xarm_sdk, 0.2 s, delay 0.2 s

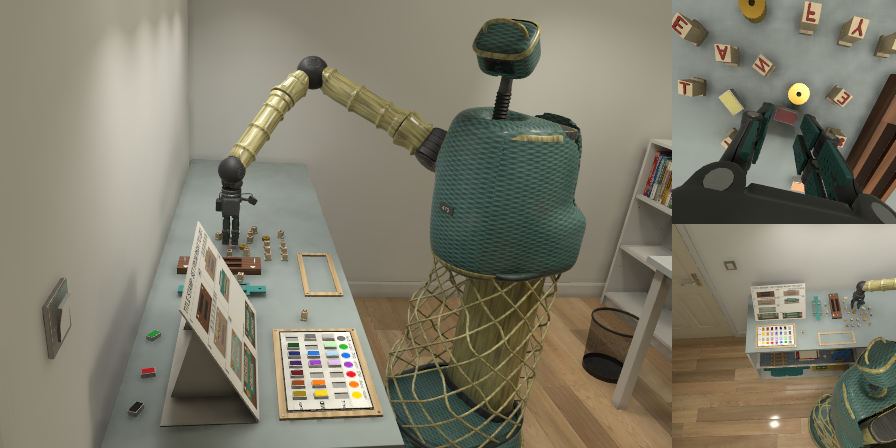R 725 -440 40, 0 0 -100, 41 91 0, 38. Base. Camera 1333 1163 799, -50 -78 -37, -86 50 9
arm.set_servo_cartesian([725.2, -440.4, 40.5, -179.8, -0.1, 155.8])
arm.set_gripper_position(290)
base.move(0.0, 0.0, 0.0)

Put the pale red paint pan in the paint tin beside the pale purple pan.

arm.set_servo_cartesian([725.0, -441.5, 25.0, -180.1, -0.1, 155.4])
